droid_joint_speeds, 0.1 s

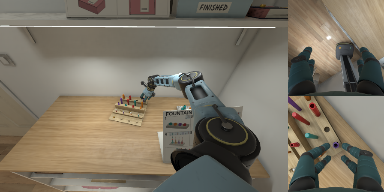R joints 77 60 -110 51 -69 43 -106, 563 -543 76, 34 0 -94, 0 -100 0, 27, tips 19 -22 131, 19 22 131, -19 21 131, -19 -21 131. L joints 116 43 -101 87 -72 98 -46, 509 214 386, 0 0 -100, 0 -100 0, 112, tips 19 66 131, 19 -66 131, -19 -66 131, -19 66 131. Torso joints 776. Base. Head -46 41. Camera 113 -62 684, 52 -54 -66, -72 -70 0

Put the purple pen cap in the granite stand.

[-0.08, -0.05, 0.02, -0.07, 0.05, -0.04, -0.04, 0.76, 0.000, 0.000, 0.000, 0.000, 0.000, 0.000, 0.000, 0.000, 0.000, 0.000, 0.000, 0.000, 0.00, 0.00, 0.00, 0.00, 0.00, 0.00, 0.00, 0.00, 0.000, 0.000, 0.000, 0.000, 0.000, 0.000, 0.000, 0.000, 0.000, 0.000, 0.000, 0.000, 0.000, 0.000, 0.000, 0.00, 0.00, 0.00]
